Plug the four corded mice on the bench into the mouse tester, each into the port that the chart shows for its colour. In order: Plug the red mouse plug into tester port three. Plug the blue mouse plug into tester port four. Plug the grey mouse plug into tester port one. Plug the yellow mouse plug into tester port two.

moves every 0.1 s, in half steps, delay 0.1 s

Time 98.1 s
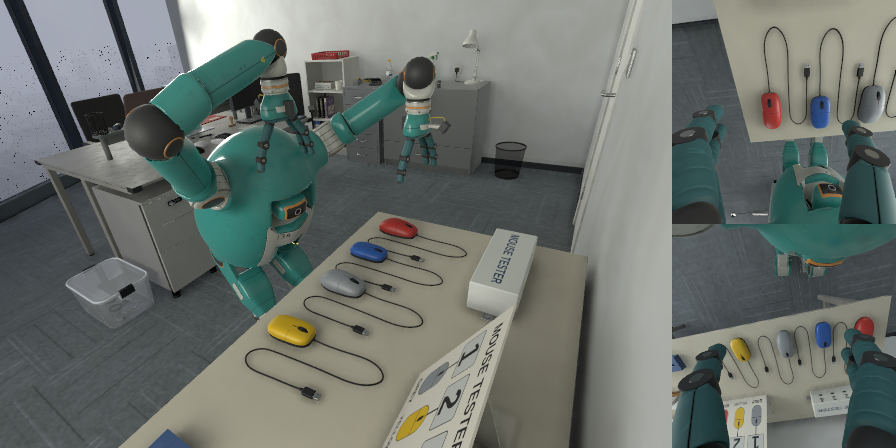C529 R465563456501600500565499576126t500425646i512574647m488574647e420532401 L546585474500600501434501425126t500575645i512426647m488426647e554542547

hold
B501501504
B502504516
B504509531
B506514546
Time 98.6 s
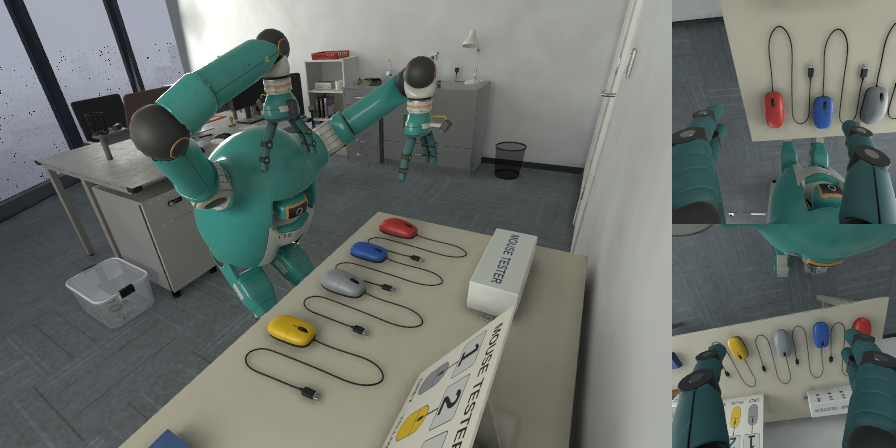C529 R468563457501600501563499578126t500425646i512574647m488574647e423532401 L548585478500600501437501423126t500575645i512426647m488426647e554542549

B508517558
B509519566
B509520570
B509521571
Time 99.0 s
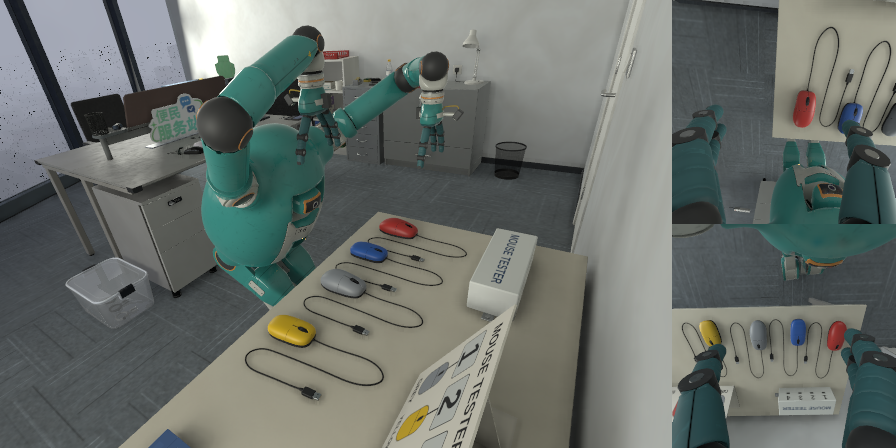C529 R486563469501600501548499588126t500425646i512574647m488574647e450532405 L562586504500600501451501413126t500575645i512426647m488426647e555542573

B508520569
B508518562
B507515552
B505511540
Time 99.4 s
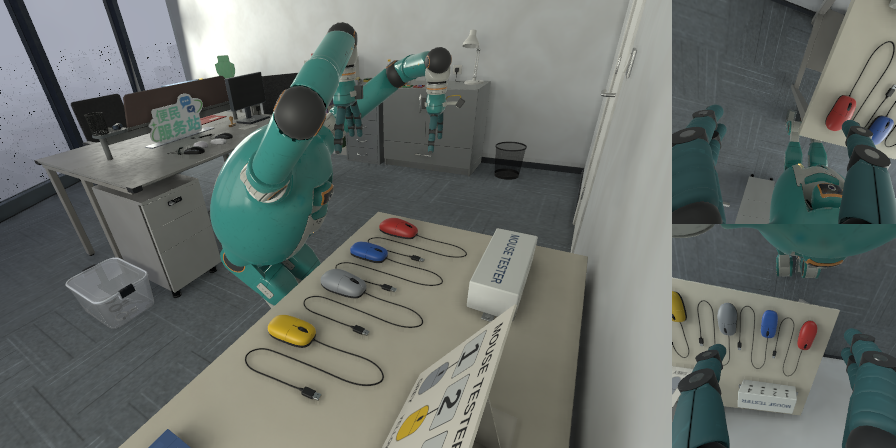C529 R503563486500600500530500595126t500425646i512574647m488574647e481532416 L571586535500600501469501405126t500575645i512426647m488426647e550542602

B503507525
hold
hold
hold
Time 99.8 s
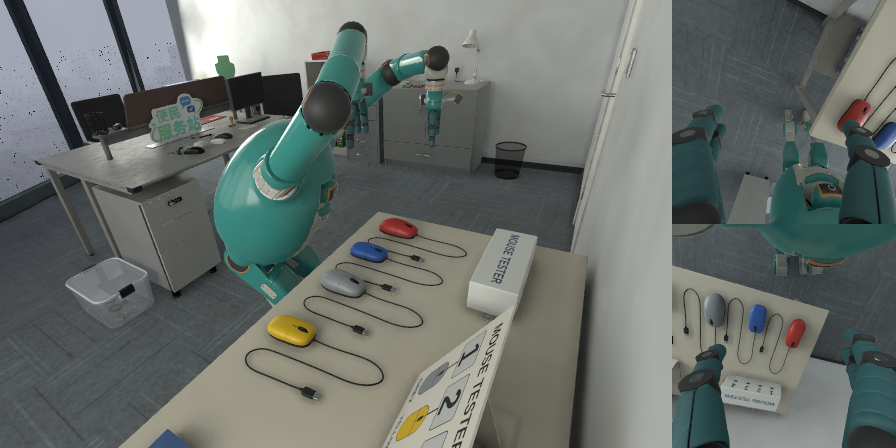C529 R508563492500600500524500597126t500425646i512574647m488574647e493532422 L572586545500600501475500403126t500575645i512426647m488426647e546542613

hold
hold
hold
hold
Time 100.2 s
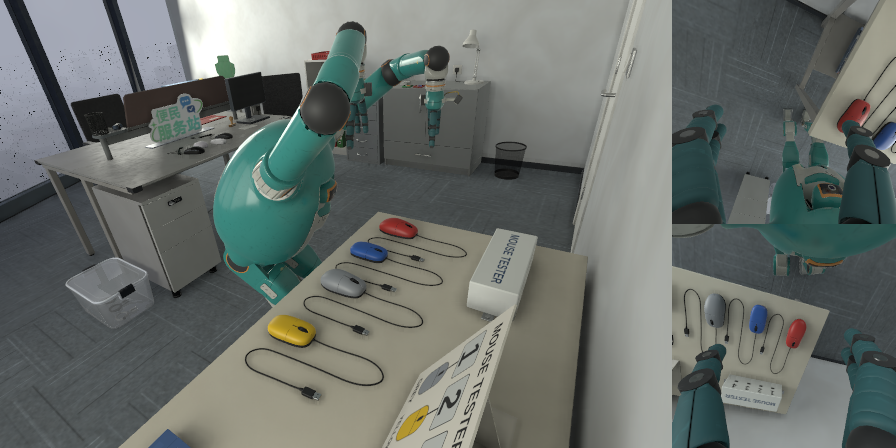C529 R508563491500600501524499597126t500425646i512574647m488574647e493532422 L572586544500600501475501403126t500575645i512426647m488426647e547542613

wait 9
R501502498t500501500i500499500m500499500
R507512494500502500500t500509500i500491500m500491500
R516524487500504500500t500512500i500488500m500488500
R526538476500506500500t500511500i500489500m500489500
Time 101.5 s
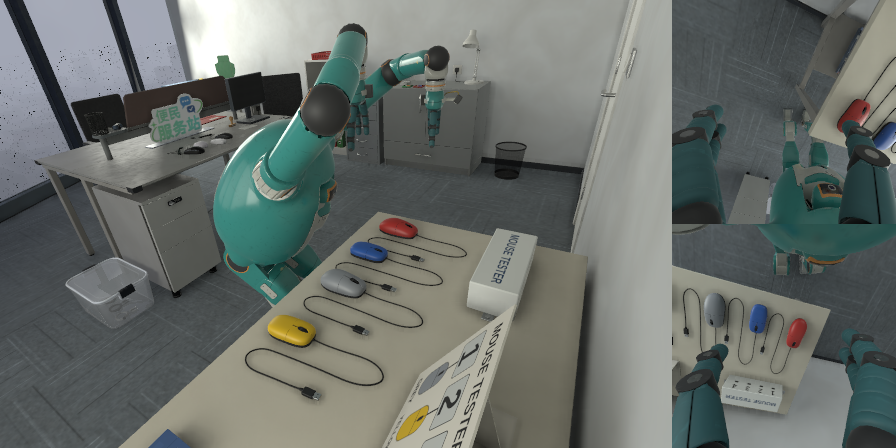C529 R509565491500600501525499597121t500430646i512568647m488568647e493532421 L572585544500600501475501403126t500575645i512426647m488426647e547542613

R534550468500508500500t500508499i500490499m500490499
R537560465497510501500t500507500i500489500m500489500
R537562463497510501500t500506500i500489500m500489500
R540562462498510499500t500506500i500488500m500488500e493532472
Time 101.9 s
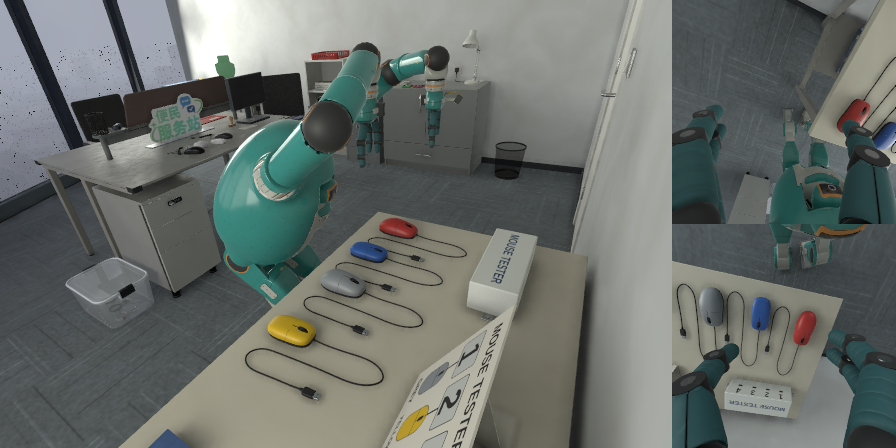C529 R516576484500600500531501595096t500441646i512555647m488555647e493539416 L572585544500600501475501403126t500575645i512426647m488426647e547542613

R540564462500510500500t500507500i500489497m500489497e493532474
R540564462500510500500t500508499i500489492m500489492e494532476
R540564462498510499500t500508499i500488486m500488486
R540564462498510499500t500509498i500488487m500488487
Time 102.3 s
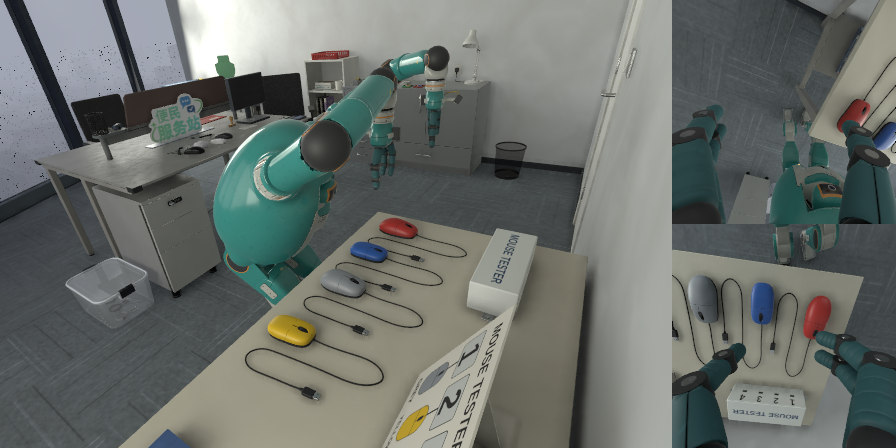C529 R525590475499600499539501592074t500450645i512540642m488540642e492546410 L572586544500600501475501403126t500575645i512426647m488426647e547542613

R540562462498510499500t500509494i500489491m500489491
R540562462498512499500t500509491i500489496m500489496
R540564462498512499500t500511487i500491499m500491499
R539564464500510500500t500511489
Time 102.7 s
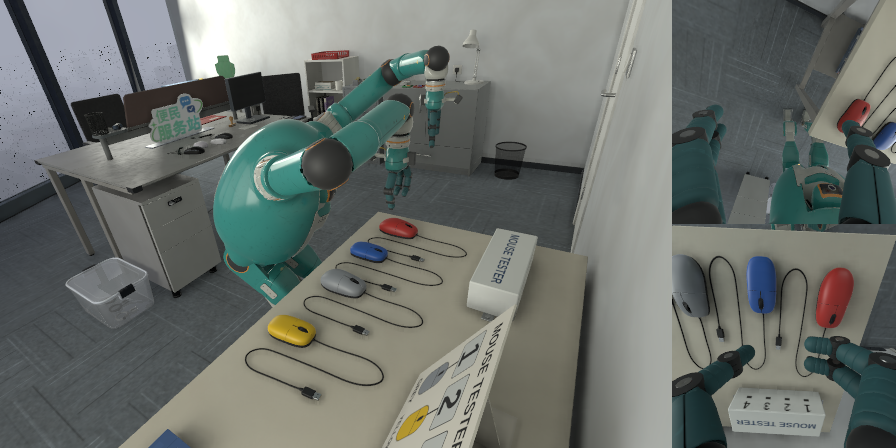C529 R534604467499600498546502589048t500461638i512526631m488526631e492553406 L572585544500600501475501403126t500575645i512426647m488426647e547542613

R537566465500510500500t500509493
R533570470498510499500t500507498e505526493
R526574476498510499500t500505500e506522496
R516572485498510499500t500505500
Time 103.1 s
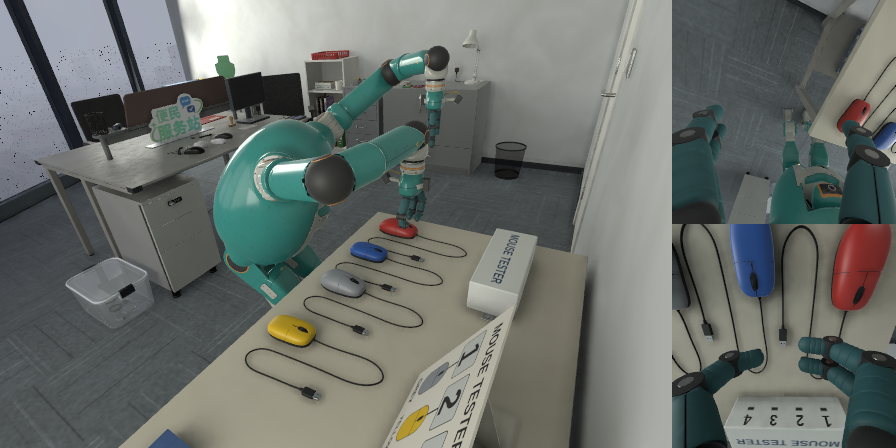C529 R542619460498600498553503585033t500472630i512522631m488522631e493560404 L572586544500600501475501403126t500575645i512426647m488426647e547542613

R510568491498508499500t500505499i500499499m500499499
R503554497500506500500t500506499i500497499m500497499
R500536500500504500500t500500499i500499500m500499500
R498518499t500500501
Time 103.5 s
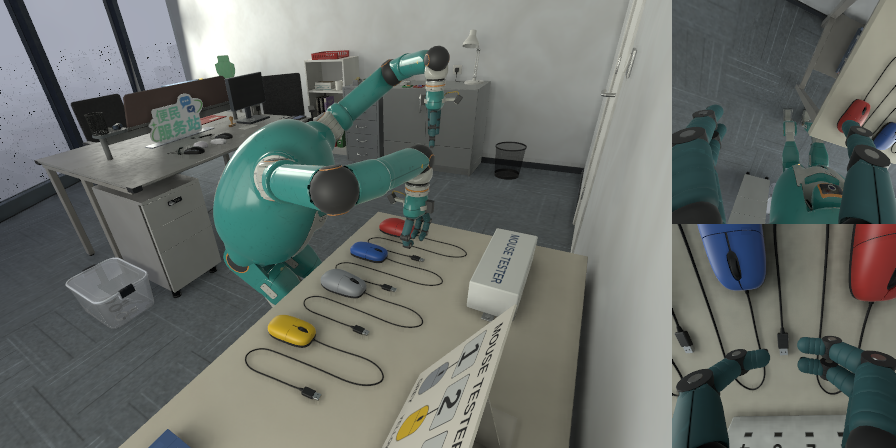C529 R543632458498600497557503582025t500478629i512520630m488520630e495565404 L572586544500600501475501403126t500575645i512426647m488426647e547542613

R500506500i500501500m500501500
Rt500500501i500501500m500501500
hold
R500500500
R498508499
R498518499
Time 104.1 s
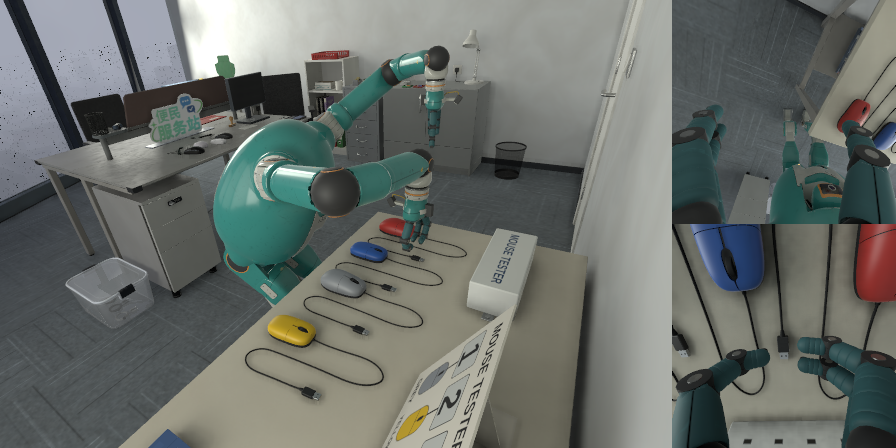C529 R543633458498600497557504582027t500477630i512521630m488521630e495566403 L572586544500600501475501403126t500575645i512426647m488426647e547542613

R497530497
R497536497500498500500
R498534499
R500528500
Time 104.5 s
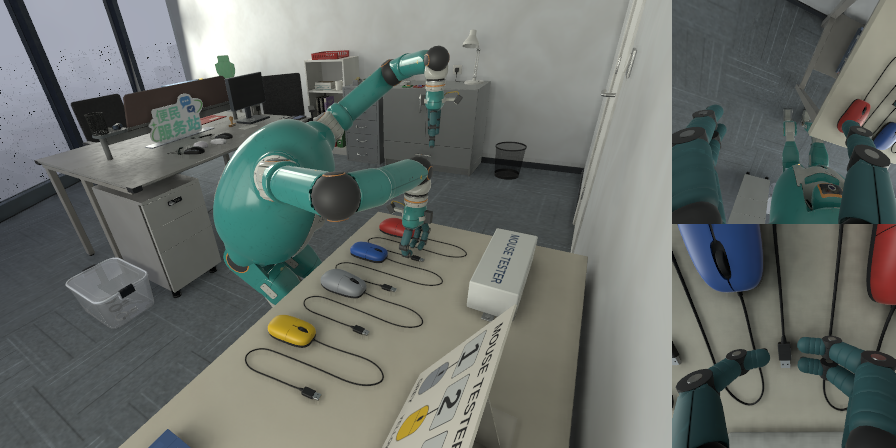C529 R543639457498600497557504582027t500477630i512521630m488521630e495569403 L572586544500600501475501403126t500575645i512426647m488426647e547542613

R500518500
R500512500
hold
hold
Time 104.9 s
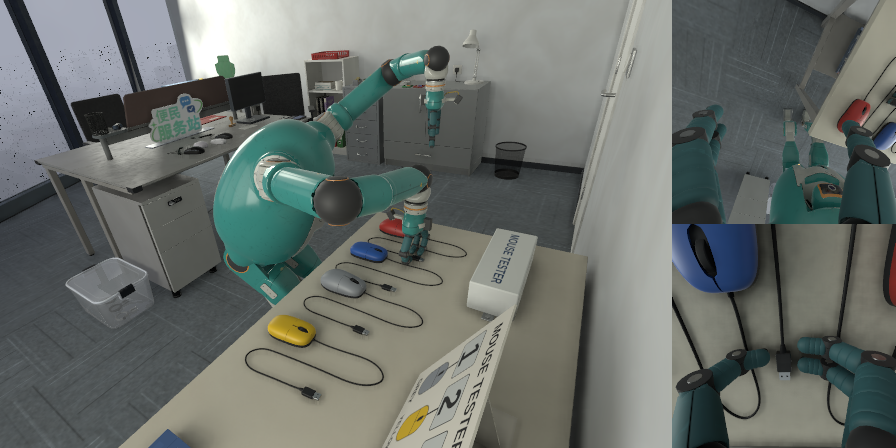C529 R543643457498600497557503582027t500477630i512521630m488521630e496571403 L572585544500600501475501403126t500575645i512426647m488426647e547542613

Rt500505500i500496501m500497501
Rt500506500m500496501
Ri500495501m500496501
Rt500504499i500495500m500495500
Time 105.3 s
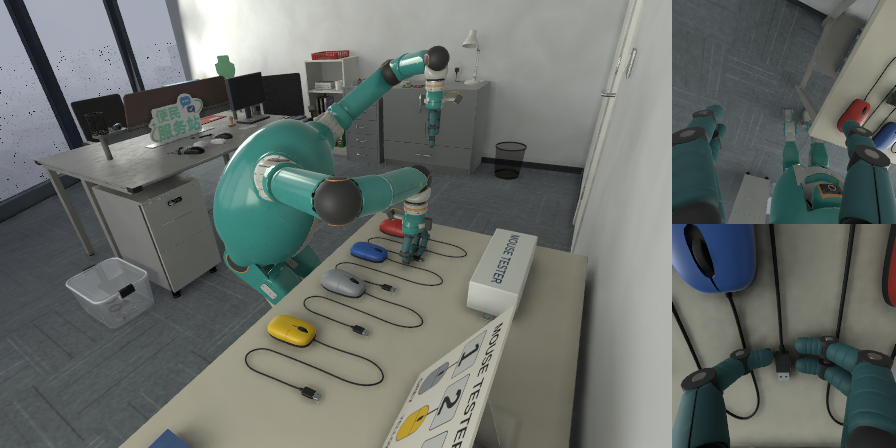C529 R543643458498600497557503582020t500482630i512518631m488518631e496571403 L572585544500600501475501403126t500575645i512426647m488426647e547542613

Rt500503500i500495500m500495500
Ri500495500m500495500
Rt500503500i500495500m500495500
Rt500498499i500495500m500501500
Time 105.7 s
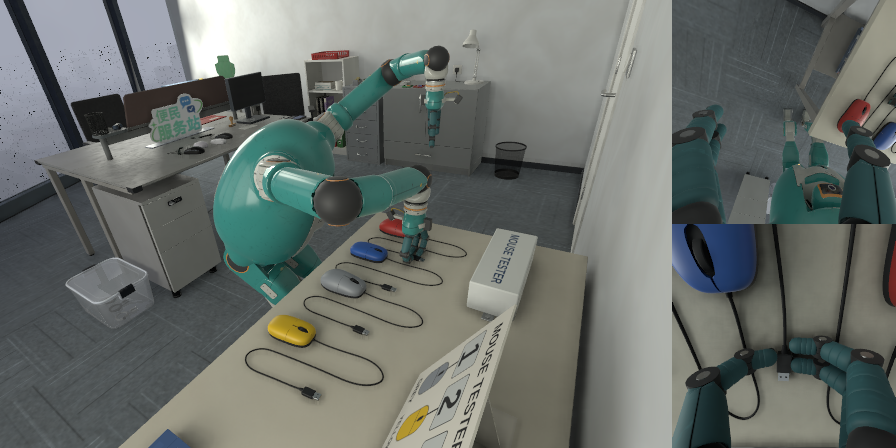C529 R543643458498600497557503582012t500485630i512513630m488514630e496571403 L572586544500600501475501403126t500575645i512426647m488426647e547542613

Ri500495500
Rt500498500i500495500
Ri500495500
Rt500504499i500499499m500498500
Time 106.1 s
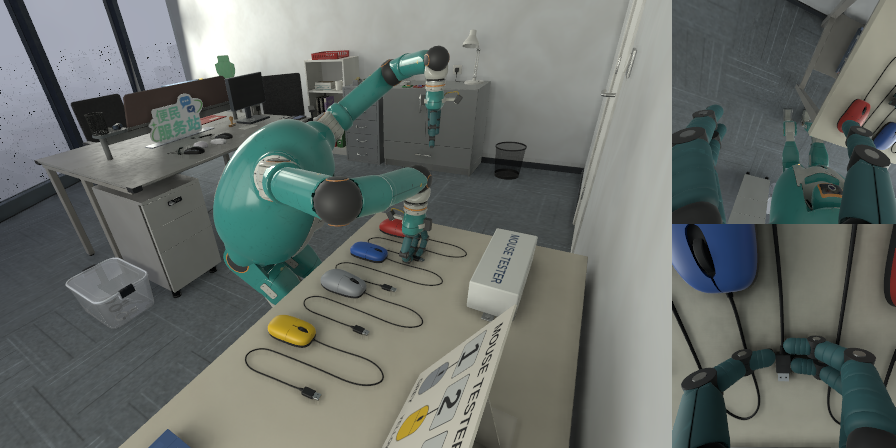C529 R543643457498600497557503582011t500483629i512507630m488514630e496571403 L572585544500600501475501403126t500575645i512426647m488426647e547542613

Rt500510495i500496497m500493497
Rt500516492i500491494m500488495
R500500500t500515491i500489493m500488494
R500494500
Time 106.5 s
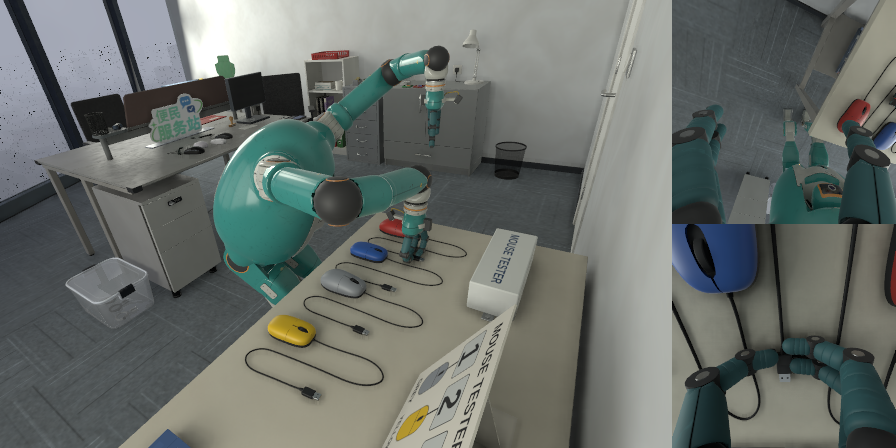C529 R543643457498600497557504582007t500486629i512507630m488513630e496571403 L572585544500600501475501403126t500575645i512426647m488426647e547542613

R500486500t500514491m500488494
R501472498i500488493e497482503
R503460497m500487494
R510446491
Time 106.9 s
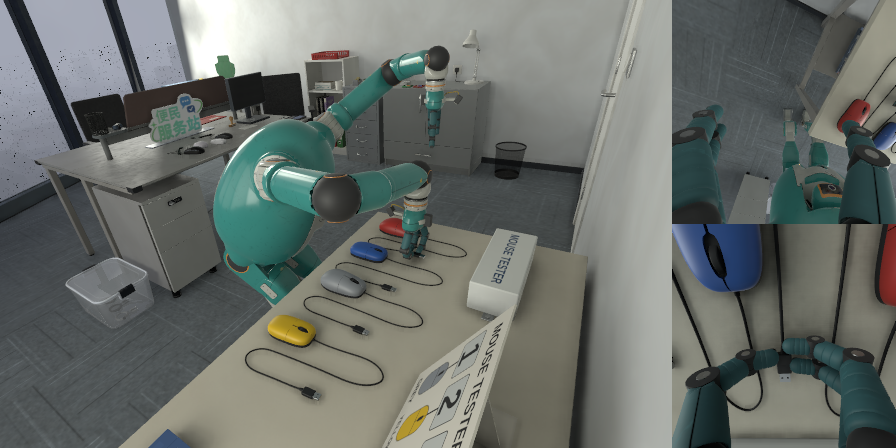C529 R543639457498600497557504582007t500486629i512507630m488513630e495569403 L572585544500600501475501403126t500575645i512426647m488426647e547542613

R520440480503498499500
R537450463504496500500
R555466446504496500500
R564486437504496500500
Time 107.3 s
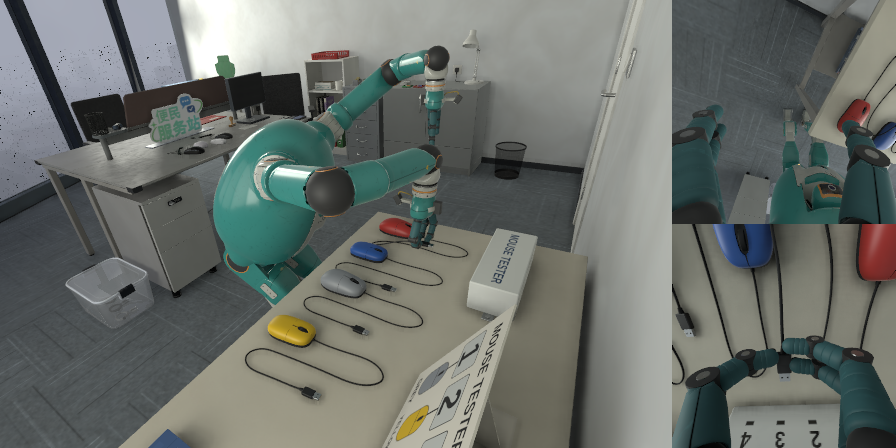C529 R549628451498600499555501583007t500486629i512507630m488513630e493565402 L572585544500600501475501403126t500575645i512426647m488426647e547541613

R565504435503496499500e511508504
R560520443503496499500e515512506
R551530455503496499500e517516506
R540534468e517518506
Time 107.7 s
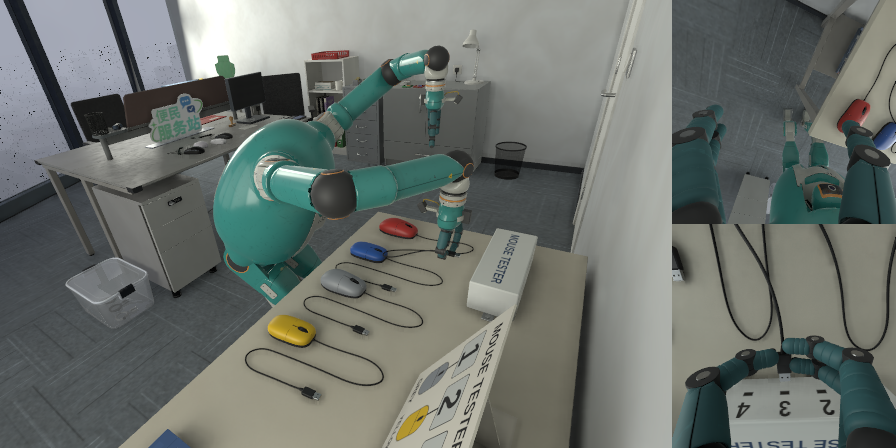C529 R562629438499600502553499585007t500486629i512507630m488513630e495567403 L572585544500600501475501403126t500575645i512426647m488426647e547541613

R529530479e518512509
R522518487e514508508
R515508493
R508502496
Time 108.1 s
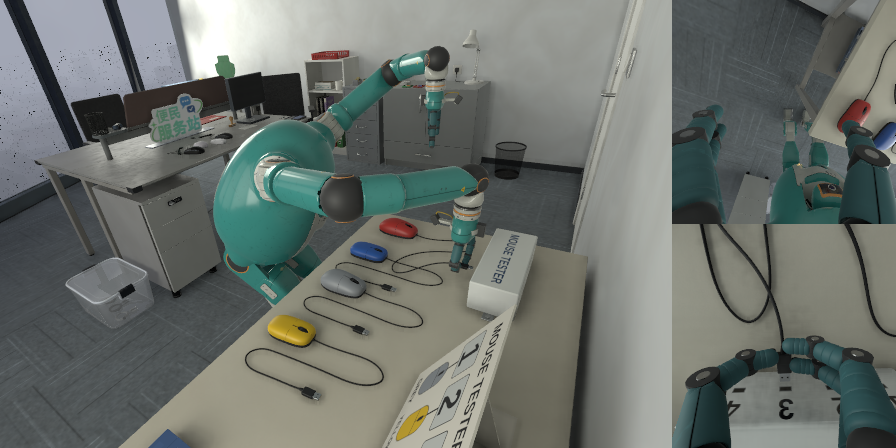C529 R568635434499600502552499585007t500486629i512507630m488513630e499570405 L572586544500600501475501403126t500575645i512426647m488426647e547542613

hold
hold
hold
R503500497499500497500
R506502496
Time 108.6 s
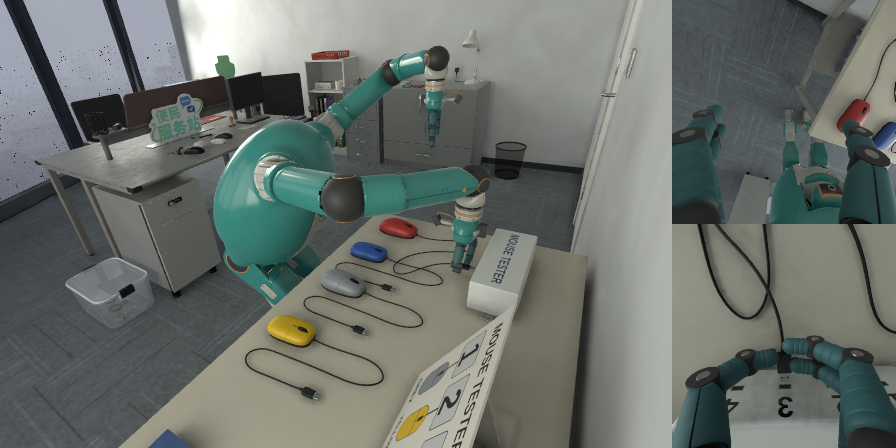C529 R569635434499600502552498585007t500486629i512507630m488513630e499571405 L572585544500600501475501403126t500575645i512426647m488426647e547542613

R508502495498500499500
R508500495
R508500496
R506500496
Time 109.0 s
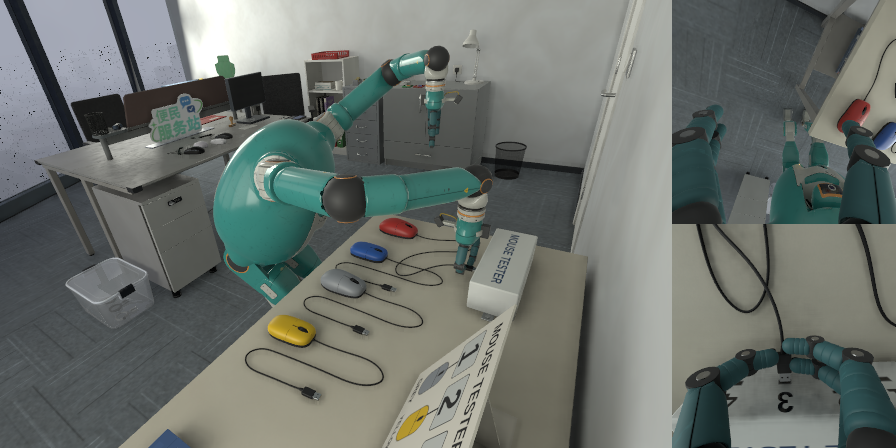C529 R571635433500600501552499585007t500486629i512507630m488513630e500571406 L572586544500600501475501403126t500575645i512426647m488426647e547542613

R506500496
R506500496
hold
hold
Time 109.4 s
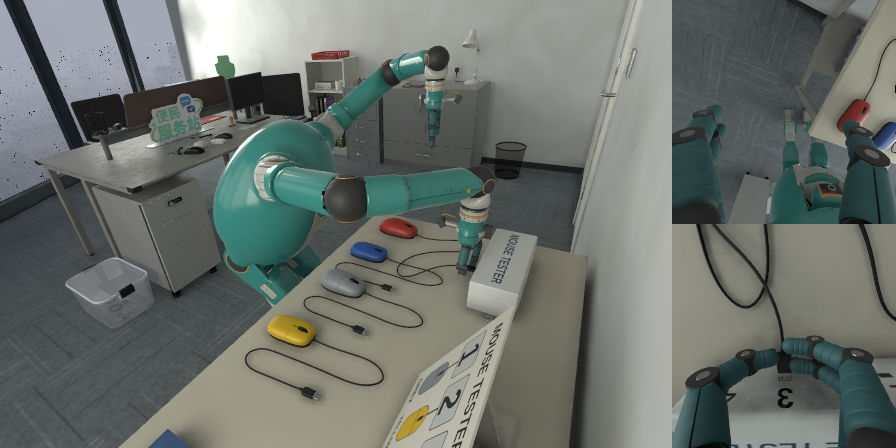C529 R572635432500600501552499585007t500486629i512507630m488513630e501571406 L572585544500600501475501403126t500575645i512426647m488426647e547542613

R506500496
R509500493
R512498492
R514500492
R516500491
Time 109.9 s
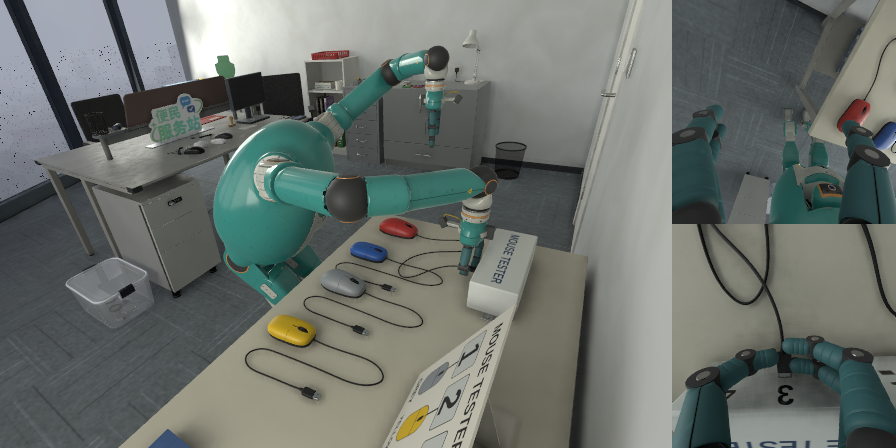C529 R572635431500600501552499585007t500486629i512507630m488513631e502571407 L572585545500600501475501403126t500575645i512426647m488426647e547542613

R517500489
hold
Rt500515491m500487493
hold
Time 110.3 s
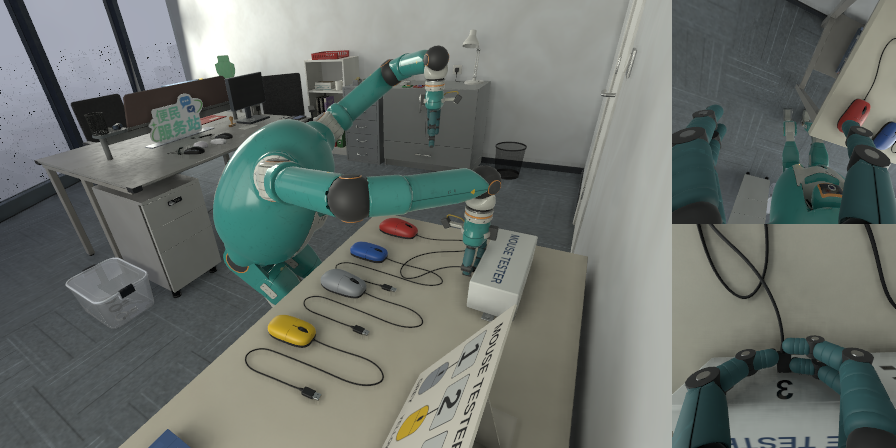C529 R574635431500600501552499585007t500486629i512507630m488513631e503572407 L572585545500600501475501403126t500575645i512426647m488426647e547542613

hold
R503498499
R497498501
R497500501
R497500501
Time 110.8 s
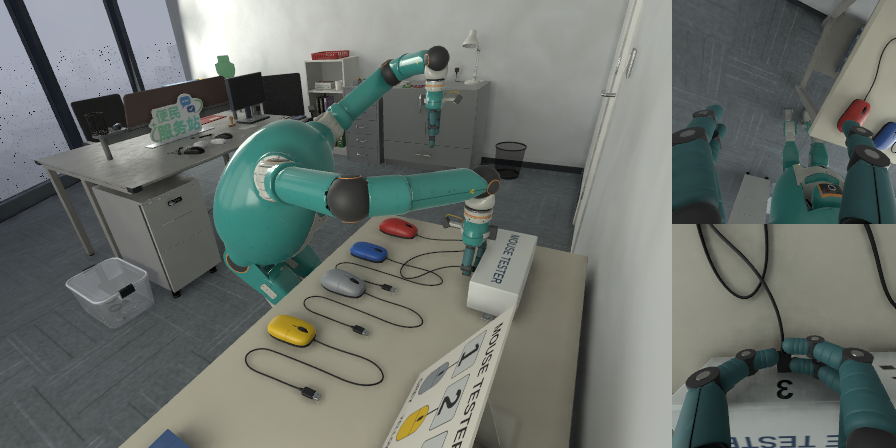C529 R574635431500600501552499585007t500486629i512507631m488513631e502572407 L572586544500600501475501403126t500575645i512426647m488426647e547542613

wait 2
Rt500513492i500489494m500488494
Rt500506496i500498497m500495497
Rt500496500i500509499m500503499
Rt500493502i500511500m500506500
Rt500492502i500513501m500507500
Rt500495500i500508501
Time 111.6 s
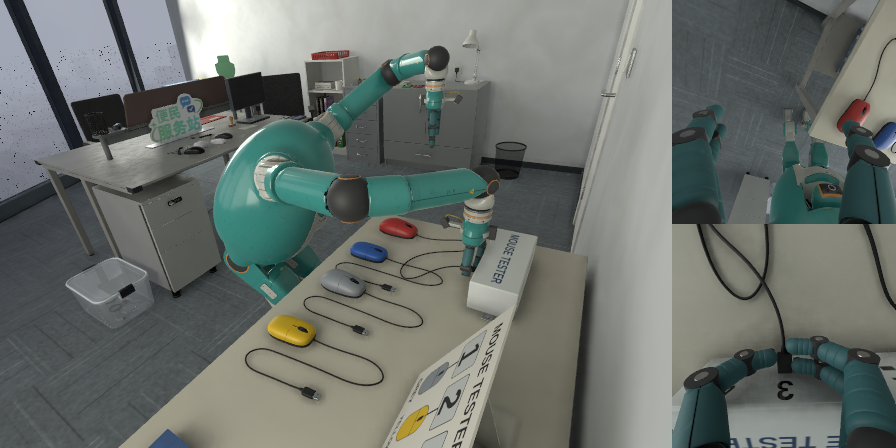C529 R573635431500600501552499585014t500483629i512512630m488515630e502572407 L572586544500600501475501403126t500575645i512426647m488426647e547542613

Rt500498499i500503500m500502500
Rt500500499
R499494502
R497484503t500501500
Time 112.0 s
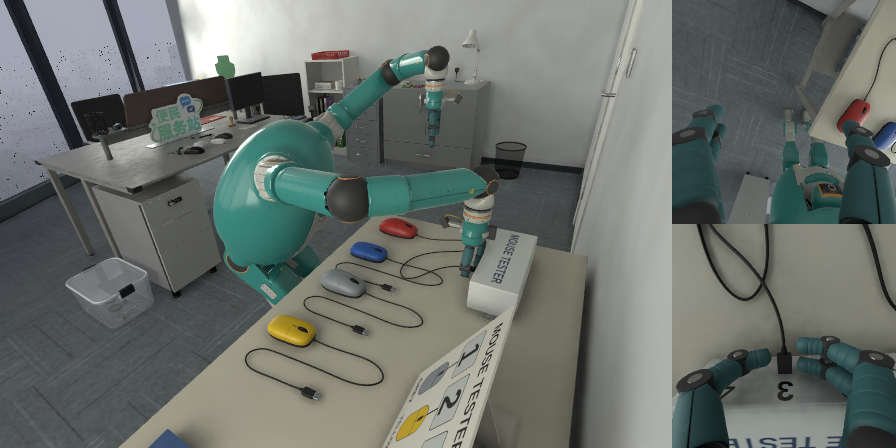C529 R573635431500600501552499585024t500479629i512520631m488520631e502572407 L572586544500600501475501403126t500575645i512426647m488426647e547542613

R490468505
R478454507
R457450505
R431454502e446470473
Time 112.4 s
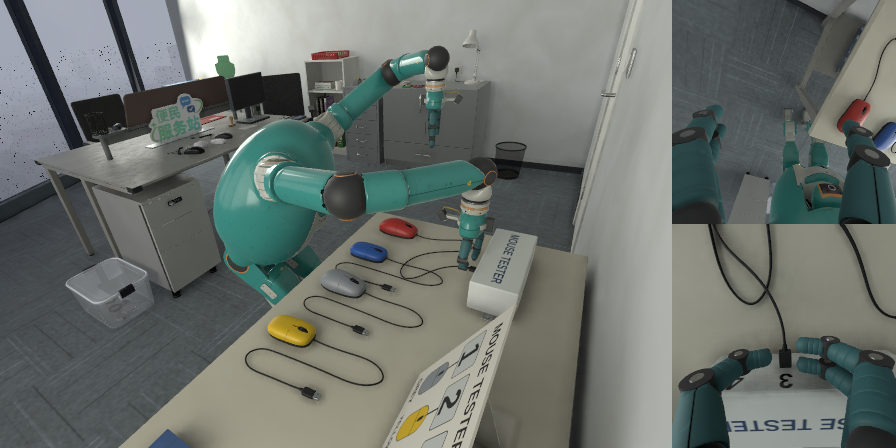C529 R571629432500600501552499585023t500480629i512520630m488520631e500569406 L572586544500600501475501403126t500575645i512426647m488426647e547542613

R410468496497502501500
R397488491
R391502489497502503500
R390504486
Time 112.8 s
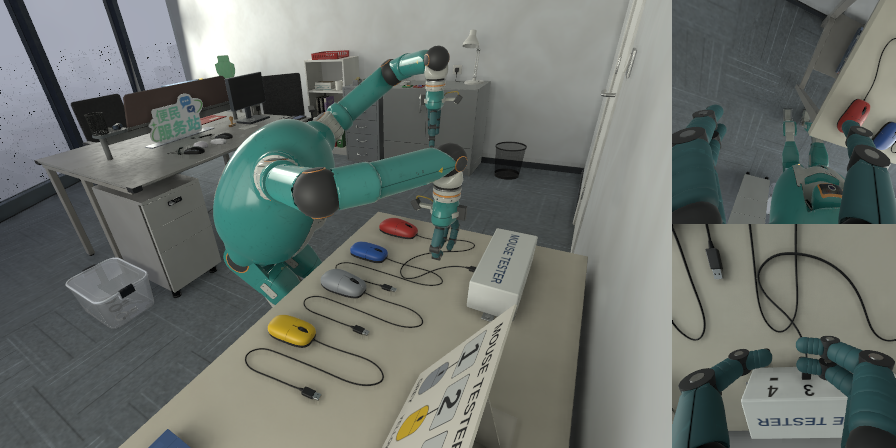C529 R553622431501600500553500585023t500480629i512520630m488520631e485564399 L572586544500600501475501403126t500575645i512426647m488426647e547541613

R390508486499502504500
R394512488
R408522489499500502500
R433536492499500502500
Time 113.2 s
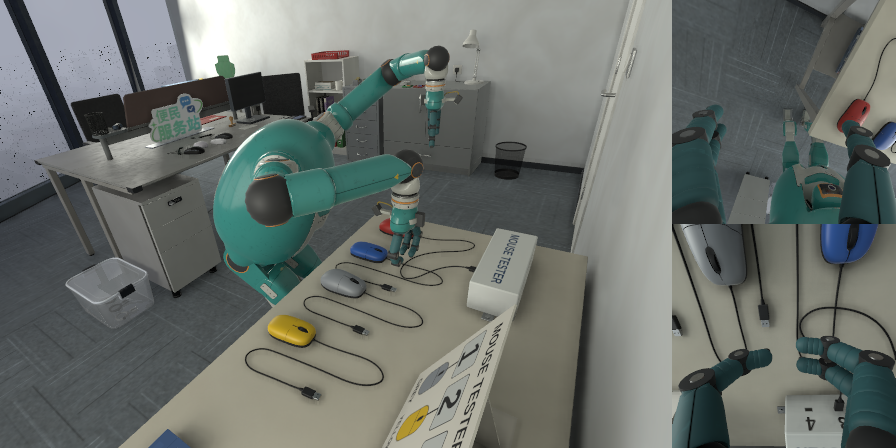C529 R529624429499600498554502584023t500480629i512520630m488520631e464564394 L572586544500600501475501403126t500575645i512426647m488426647e547541613

R461542496499502504500
R484538498
R496526500
R500512500
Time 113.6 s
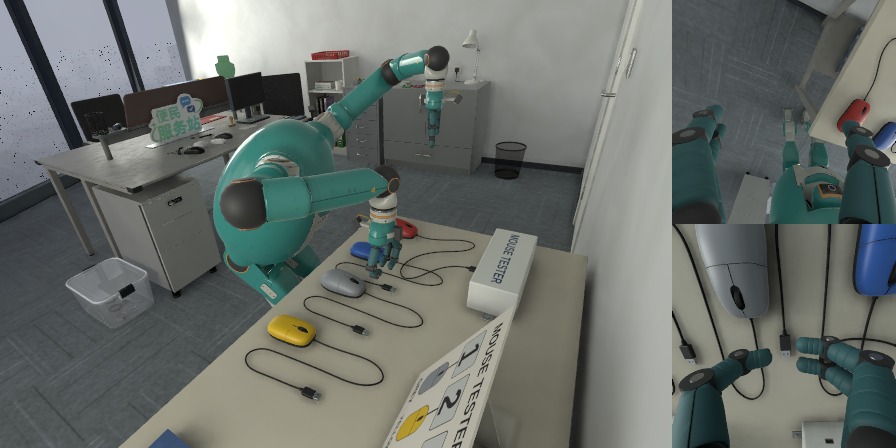C529 R519632428498600497554503584023t500480629i512520630m488520631e455564393 L572586544500600501475501403126t500575645i512426647m488426647e547541613

hold
hold
hold
R501508498500498500500t500498500i500502500m500502500
R503518499
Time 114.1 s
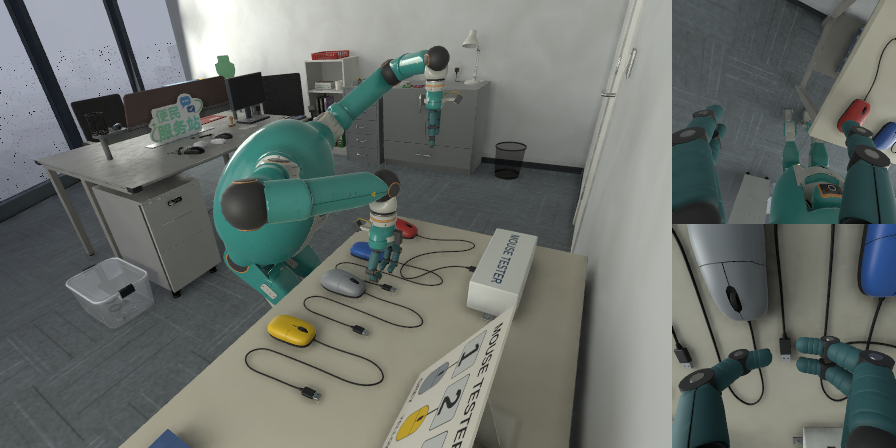C529 R519634428498600497554504584023t500480629i512520630m488520631e456565393 L572585544500600501475501403126t500575645i512426647m488426647e547541613

R503530499
R503534499
R500532500500498500500
R500526500
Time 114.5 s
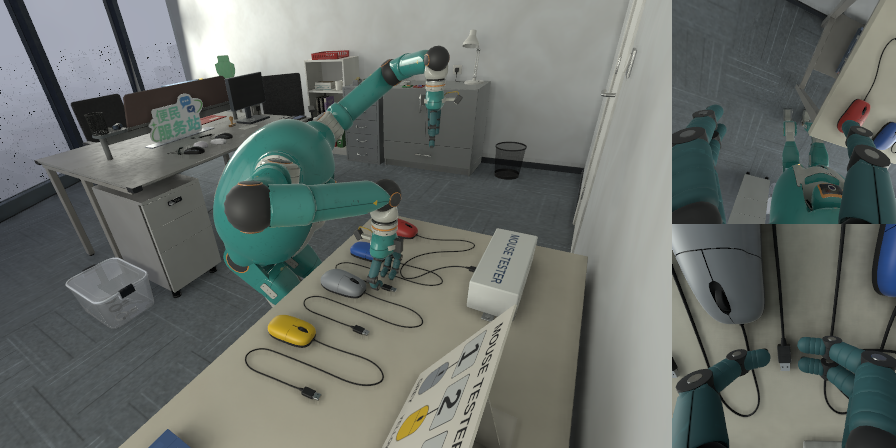C529 R520640427498600497554504584027t500478630i512521631m488522631e457566393 L572586544500600501475501403126t500575645i512426647m488426647e547541613

R500518500
R501510498
R500504500
hold
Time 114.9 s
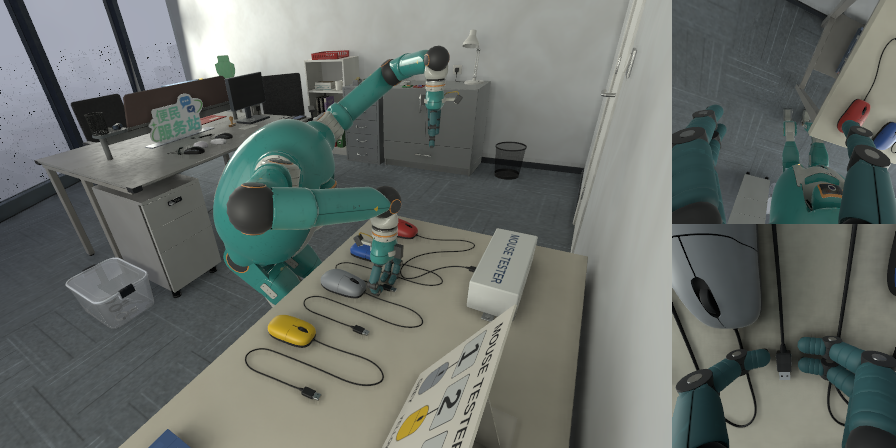C529 R520643427498600497553504585027t500478630i512521630m488522630e458567392 L572585544500600501475501403126t500575645i512426647m488426647e547541613

hold
Rt500506500i500495500m500495500
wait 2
Rt500503500i500495500m500495500
Rt500502500i500495500m500495500
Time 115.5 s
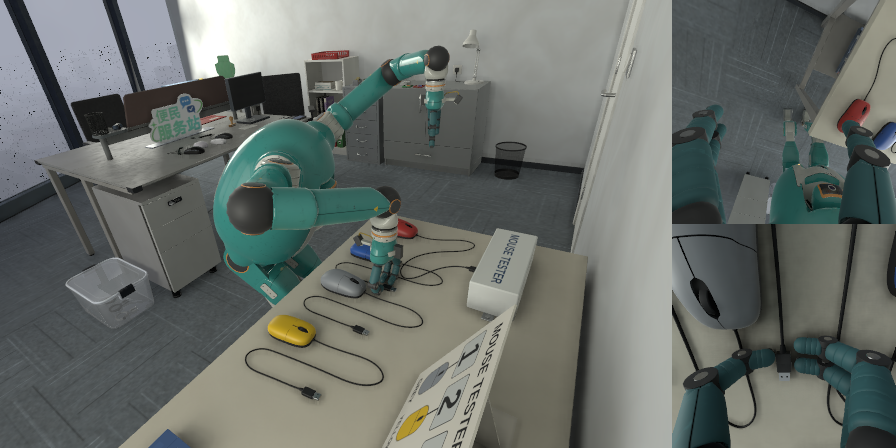C529 R520643427498600497553504585017t500483630i512517630m488517630e458567392 L572586544500600501475501403126t500575645i512426647m488426647e547541613

Rt500502500i500495500
Rt500503500i500495500m500495500
Rt500498499i500495500m500501500
Ri500495500
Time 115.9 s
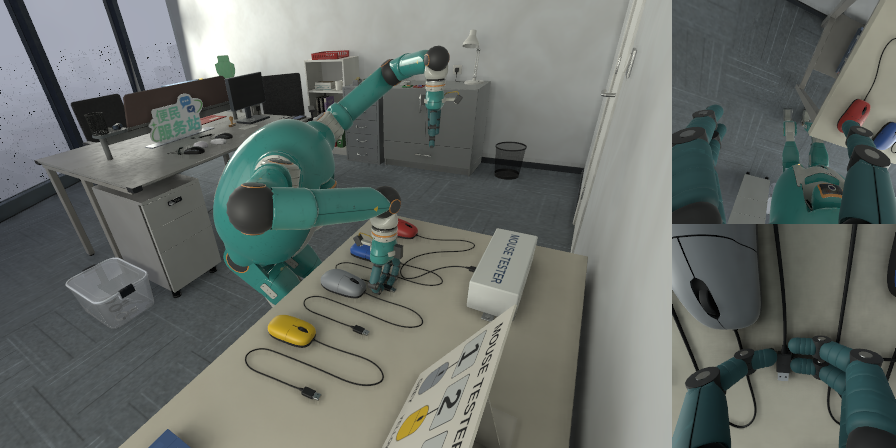C529 R520643427498600497553504585011t500485630i512512630m488514630e458567392 L572585544500600501475501403126t500575645i512426647m488426647e547541613

Ri500495500
Rt500499500i500495500
Rt500506498i500498498m500496499
R500496500t500505499i500500499m500497499
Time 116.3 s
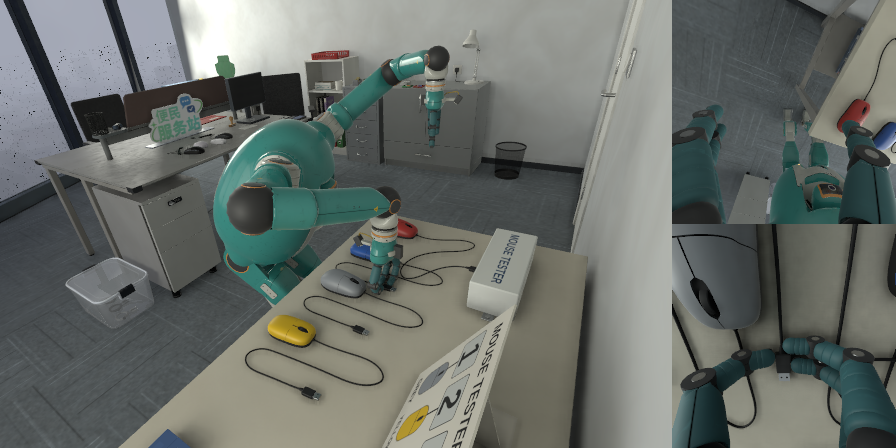C529 R520643427498600497553504585011t500482629i512507631m488514630e458567392 L572585544500600501475501403126t500575645i512426647m488426647e547541613

R500490500t500505499i500500499m500497499
R500476500t500504499i500497499m500497499
R503460499t500504498i500496498m500496499
R513446499t500505498i500495498m500496499
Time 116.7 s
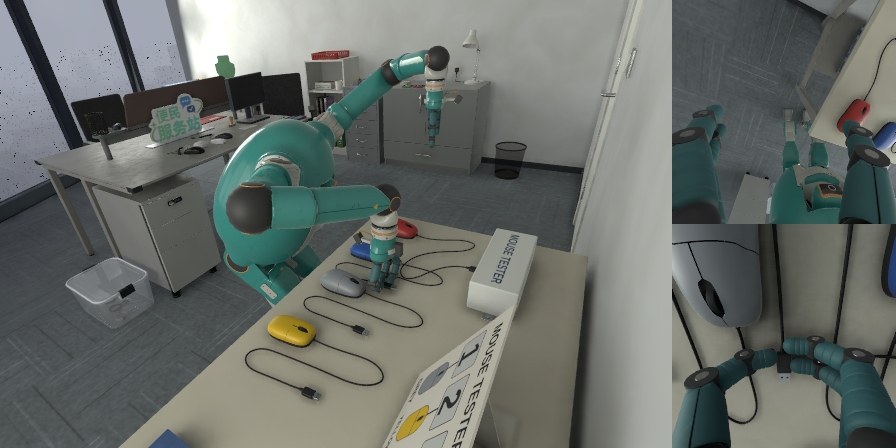C529 R520641427498600497553504585008t500485629i512507630m488513630e457566392 L572586544500600501475501403126t500575645i512426647m488426647e547541613

R529436498503500499500i500495497m500495498
R554442499t500506497i500494497e538490506
R584462499503498499500t500507496e571494510
R605480499504498500500i500494496m500494497e591498515
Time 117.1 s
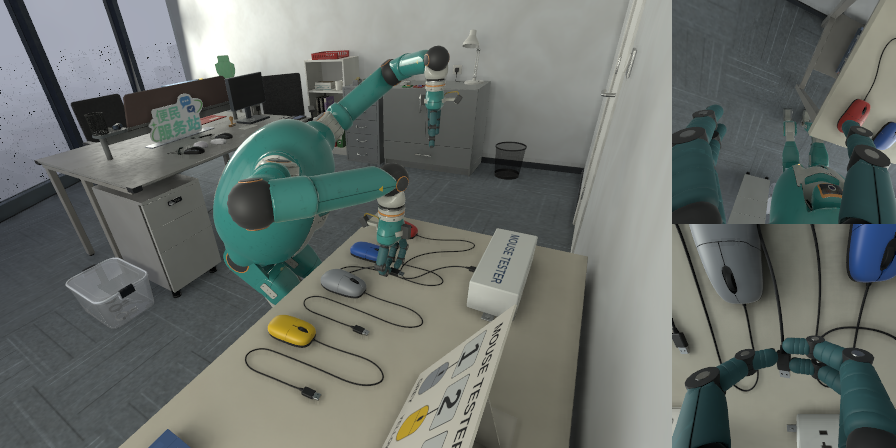C529 R526629427499600498553502585008t500485630i512507631m488512630e461564393 L572585544500600501475501403126t500575645i512426647m488426647e547542613

R610498497
R603512494503500499500t500508495i500493495
R587526490503498497500
R568534485t500509494i500492495m500493496
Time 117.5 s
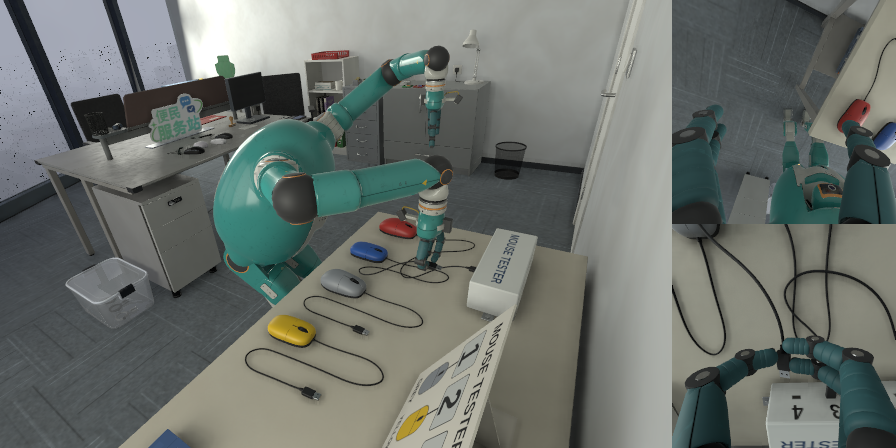C529 R549627426498600501552500585008t500485630i512507631m488512630e480565397 L572586544500600501475501403126t500575645i512426647m488426647e547542613

R548540482501500498500
R530534483t500510494i500491495m500492496
R518520487
R511506493t500511493i500491494m500491496
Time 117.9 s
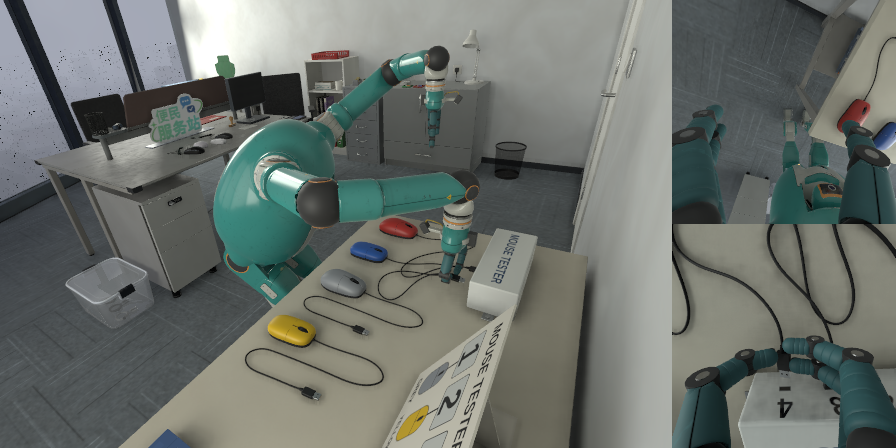C529 R560634423499600503552498585008t500485630i512507631m488512630e489570399 L572586544500600501475501403126t500575645i512426647m488426647e547542613

hold
R501500498t500513492i500490493
Rm500490495
hold
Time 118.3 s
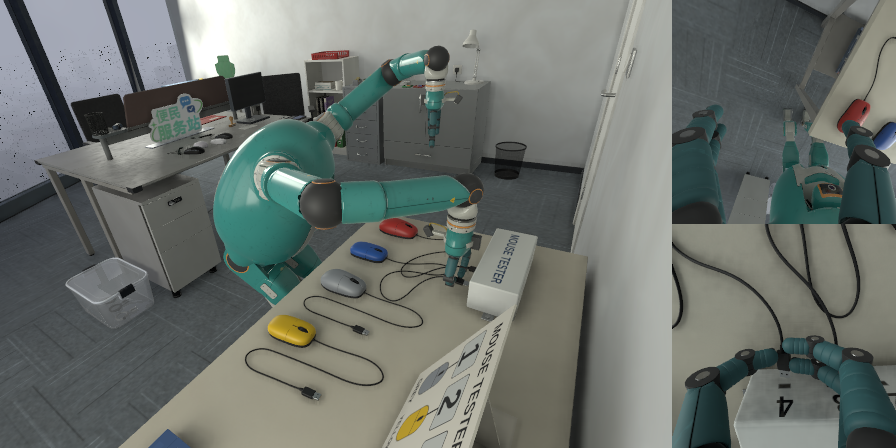C529 R562635422500600502552498585007t500485630i512507631m488512630e490570400 L572585544500600501475501403126t500575645i512426647m488426647e547542613

R497498503t500514491i500489493
R489492507t500514490m500489494
R479486511
R465480514t500515490i500488492m500488494
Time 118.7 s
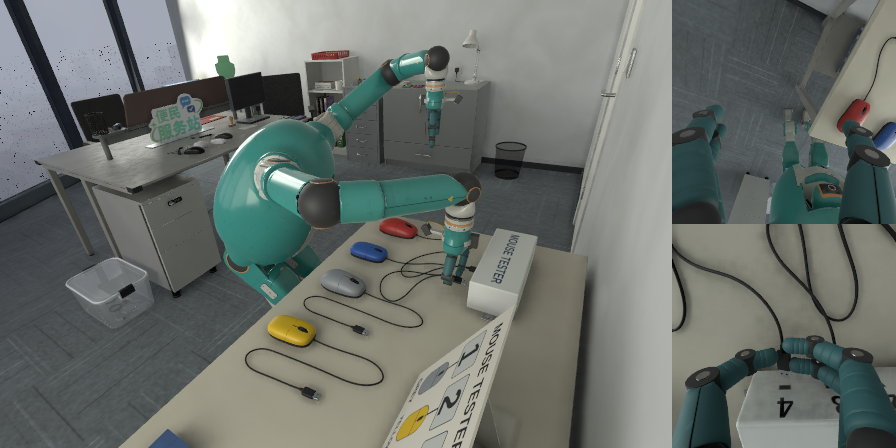C529 R560634423500600502552498585007t500485630i512507631m488512630e489570399 L572586544500600501475501403126t500575645i512426647m488426647e547542613

R447480516497502501500
R429482514e446480484
R417486511497502501500e434482482
R409490509e427486483
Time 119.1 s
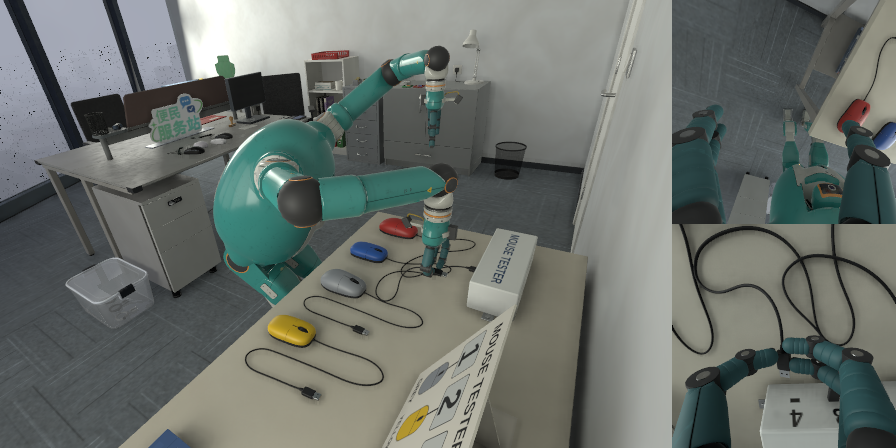C529 R547630426500600501553500585007t500485630i512507631m488512631e480567397 L572586544500600501475501403126t500575645i512426647m488426647e547542613

R408494506497502501500
R407500503497502501500
R418516503
R435534503499502504500
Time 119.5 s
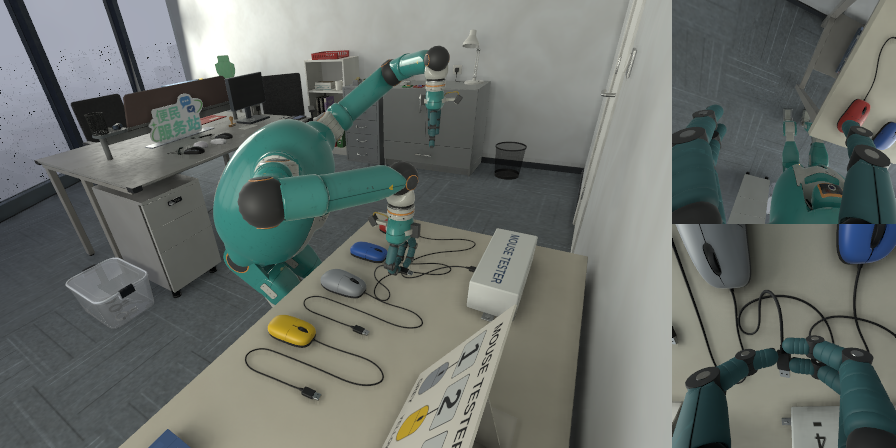C529 R527630427500600498554502584007t500485630i512507631m488512631e463564393 L572585544500600501475501403126t500575645i512426647m488426647e547542613

R459546502
R480548501
R494538500498500499500
R500524500498500499500t500516489
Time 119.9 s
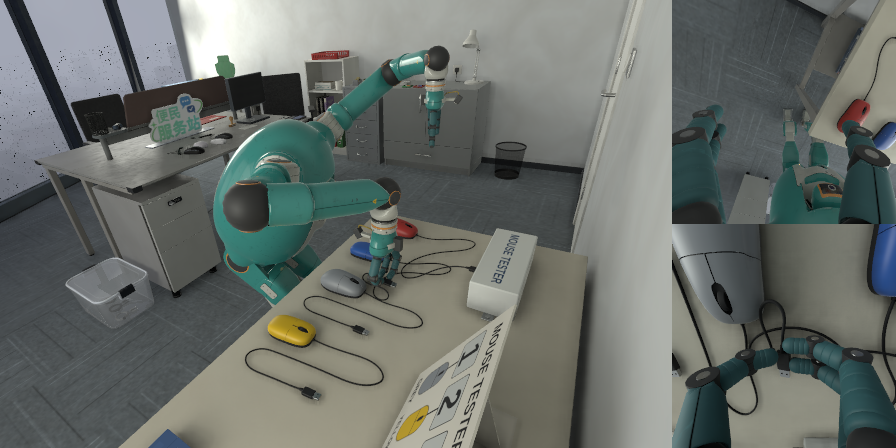C529 R520639428498600498555503584007t500485630i512507631m488512631e457565393 L572586544500600501475501403126t500575645i512426647m488426647e547542613

R500512500
hold
Rt500517489i500487492m500486493
hold
